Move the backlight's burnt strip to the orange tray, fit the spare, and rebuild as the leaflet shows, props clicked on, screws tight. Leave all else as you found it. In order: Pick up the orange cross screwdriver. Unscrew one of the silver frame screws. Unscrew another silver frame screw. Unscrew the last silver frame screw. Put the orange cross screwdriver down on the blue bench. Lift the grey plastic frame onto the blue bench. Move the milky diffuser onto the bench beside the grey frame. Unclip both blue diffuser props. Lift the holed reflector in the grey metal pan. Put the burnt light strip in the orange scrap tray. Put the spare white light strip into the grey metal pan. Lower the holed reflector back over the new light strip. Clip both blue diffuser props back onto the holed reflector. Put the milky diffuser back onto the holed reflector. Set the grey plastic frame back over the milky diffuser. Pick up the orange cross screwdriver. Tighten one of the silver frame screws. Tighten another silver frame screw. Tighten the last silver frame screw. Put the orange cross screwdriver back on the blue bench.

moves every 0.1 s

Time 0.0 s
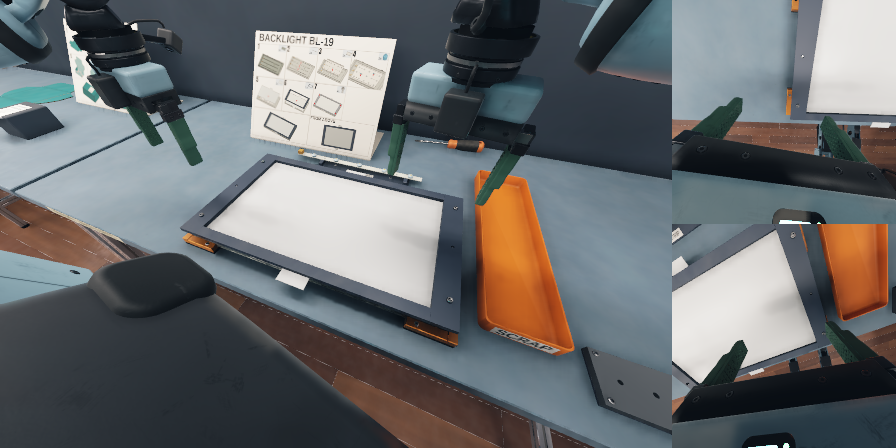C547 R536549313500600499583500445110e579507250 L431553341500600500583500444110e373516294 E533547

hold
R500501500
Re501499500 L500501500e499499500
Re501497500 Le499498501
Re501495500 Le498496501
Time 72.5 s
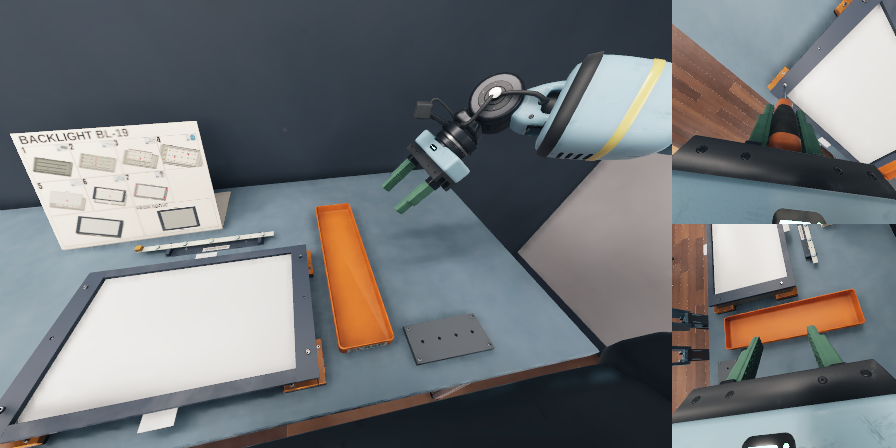C545 R530572340437577489483500599063e619523291 L375577260500600500577500563029e361544187 E490545

L498501500500557500500
L498500501500557500500
L498501500499557501500
L498500501500556501500
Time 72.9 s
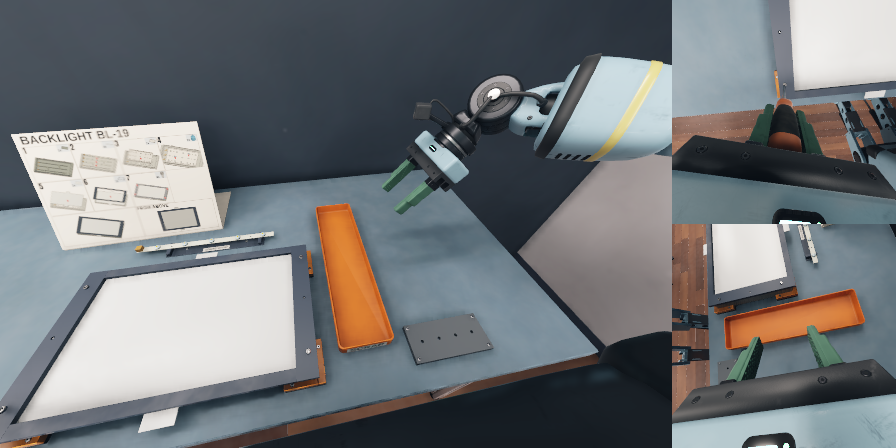C545 R530573340437577489483500599063e619524291 L374578260500600500596500473029e361545188 E490545

L499500502500556500500e499501502
L499500502500557500500
L499500502500557501500
L500500502500558501500
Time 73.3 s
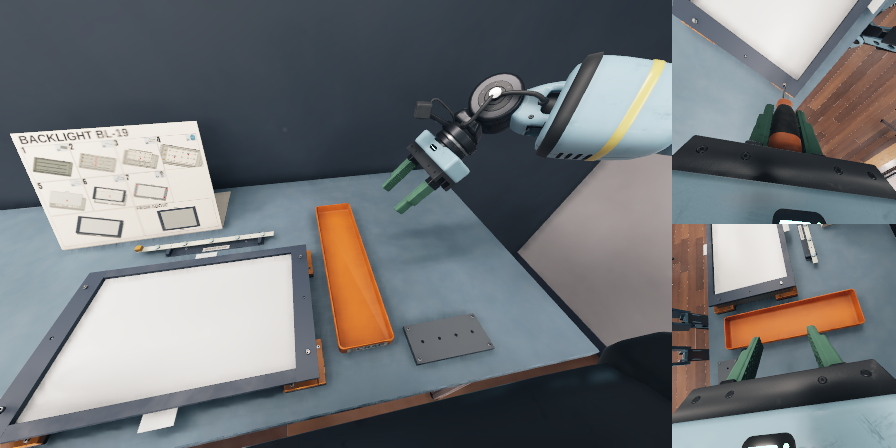C545 R530572340437577489483500599063e619524291 L373577261500600500543500410029e361545188 E490545

L501500502500559500500
Re500500501 L501501502500559500500e499503503
L501500502500559500500
L501500502500560501500
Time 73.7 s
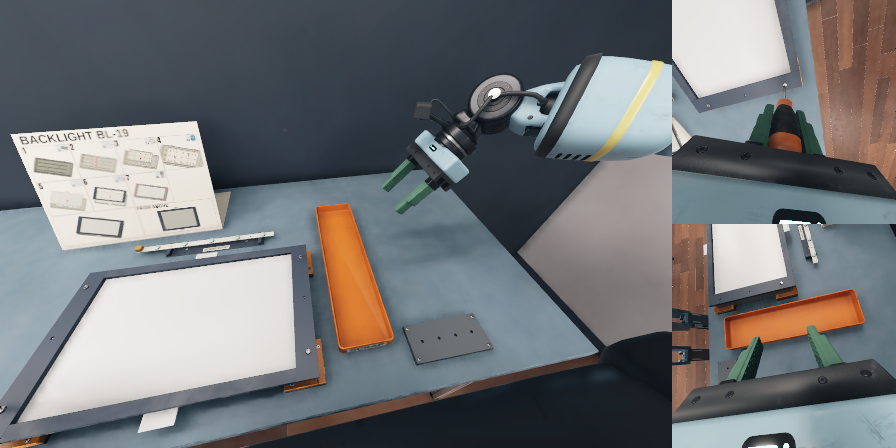C545 R530573340437577489483500599063e619524291 L374578262500600500457500410029e360546189 E490545

L502501500500560501500
L502500500500559500500
L502500500500558500500
L501503501500542500500
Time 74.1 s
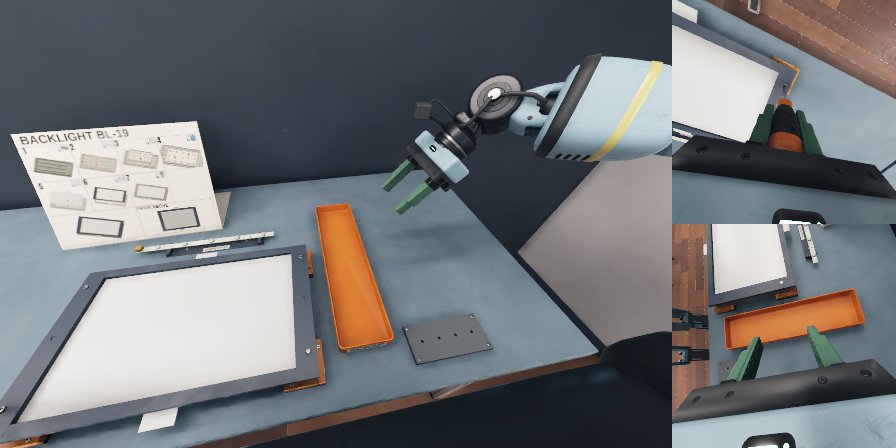C545 R530573340437577489483500599063e619524291 L375578262500600500403500477029e360545189 E490545

L501506500500518500500
L500505500
hold
hold
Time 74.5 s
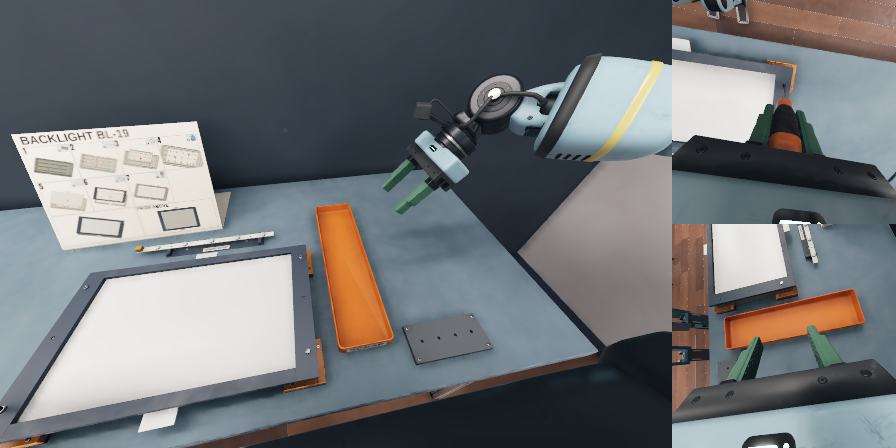C545 R530573340437576489483500599063e619524291 L375579262499600500400499492029e360545189 E490545

L499503500500475499500e499503500
Re499497500 L498503500500450499500
L498503499500441499500e499501499
L498503499500440499500
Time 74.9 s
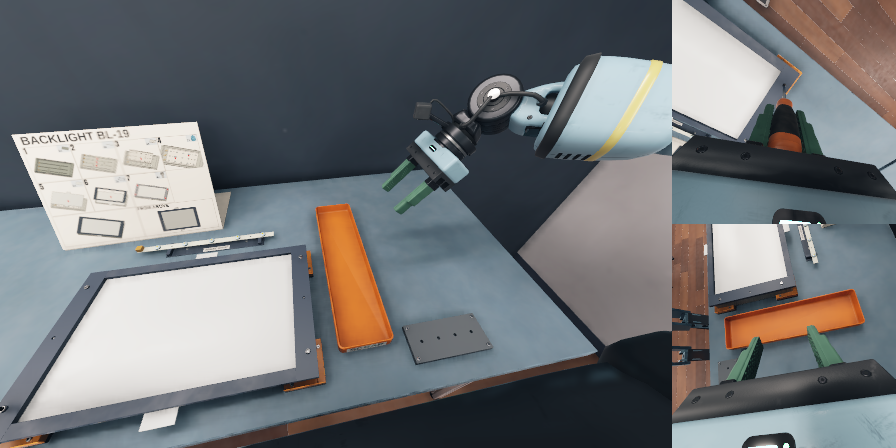C545 R530573340436576489483500599063e618523291 L374580262500600500420500439029e360546189 E490545

L498503499500439499500
L498503499500439499500
L499503498500440500500e500502498
L499503498500440500500
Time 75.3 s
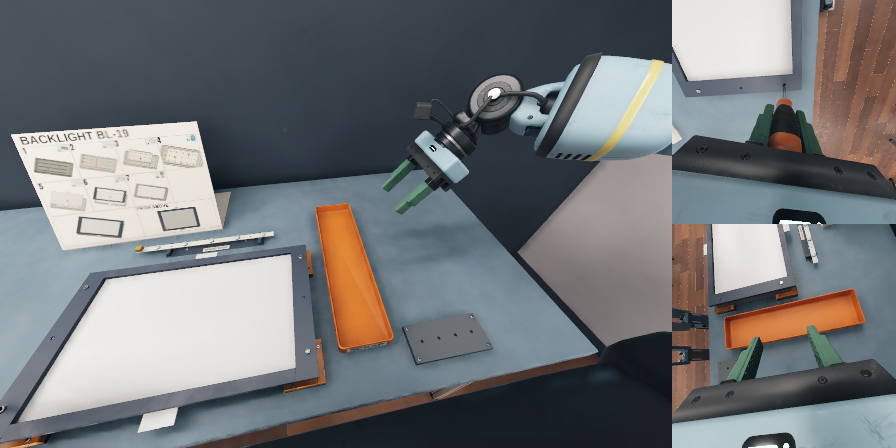C545 R530573340437576489483500599063e618524291 L373579261500600500487500401029e360545189 E490545

L499503498500440500500
L499503498500441500500
Re500500501 L500503498500442500500e501502498
L500503498500442500500
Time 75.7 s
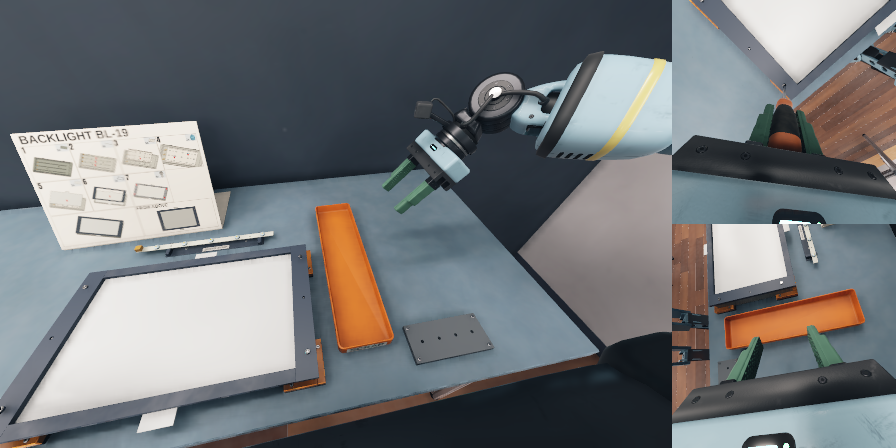C545 R530573340437576489483500599063e618524291 L374579260500600500575500434029e360546187 E490545

L501503499500442500500
L501503499500442500500
L501503499500443500500
L501503500499443500500e499501501
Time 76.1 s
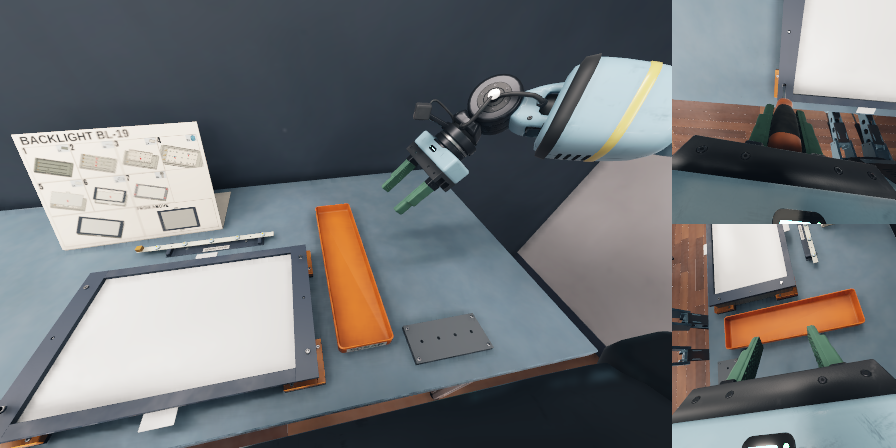C545 R530573340437576489483500599063e618524291 L374579260500600501600500502029e361545187 E490545

L501503500499442500500
L501503500499442500500
L501503500500442500500
L501503500499442500500e499501502
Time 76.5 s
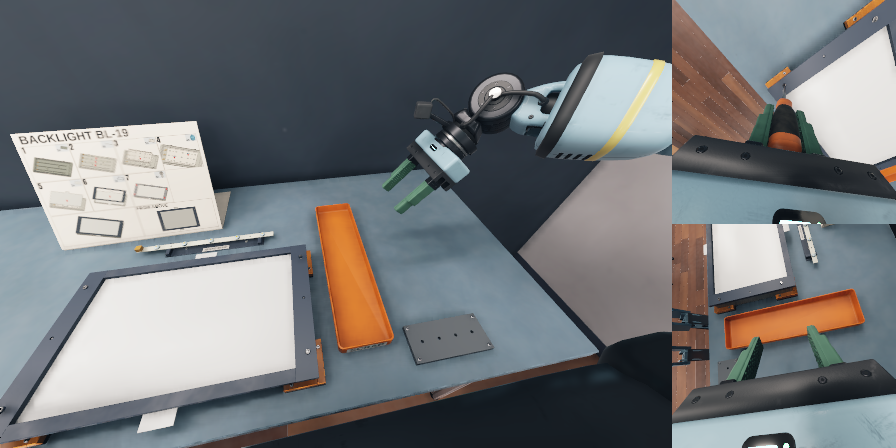C545 R530573340437576489483500599063e618524291 L375579260500600501556499583029e361545187 E490545

Re499497500 L500503501499442500500
L500503501499443500500e498500503
L500501501499451500500
L500496500499473500500
